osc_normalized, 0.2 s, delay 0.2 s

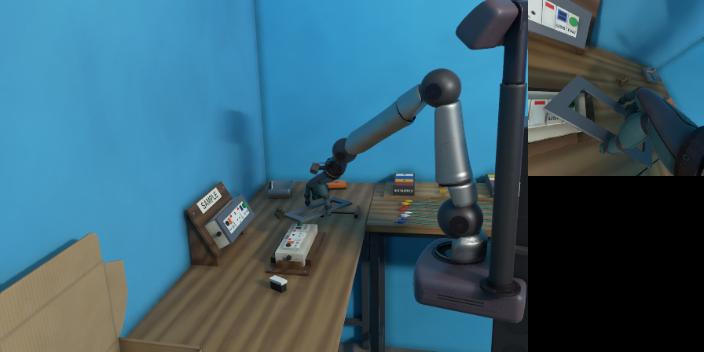R 513 -84 887, 0 0 -100, 92 -38 0, 56, tips 15 -2 125, 15 94 126, 7 45 62, -10 42 56, -22 42 51. Base. Camera -152 1365 1465, 49 -83 -28, -87 -49 -7

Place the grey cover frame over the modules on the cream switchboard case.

[-0.004, 0.303, -0.001, 0.003, -0.001, 0.294, 0.14, 0.000, 0.000, 0.000, 0.000, 0.000, 0.000, 0.000, 0.000, 0.000, 0.000, 0.000, 0.000, 0.000, 0.000, 0.000, 0.000, 0.000, 0.000]
